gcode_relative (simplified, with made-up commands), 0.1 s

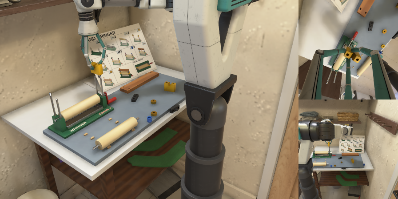R 620 -103 230, -2 -1 -100, -100 0 2, 21, tips 0 -16 198, 15 9 199, -15 9 199. Base. Camera -306 624 706, 56 -67 -49, -77 -63 -3

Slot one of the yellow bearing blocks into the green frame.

G91 G1 X-0.3 Y0.0 Z-2.8 A0.0 B0.0 C0.0 S5.4
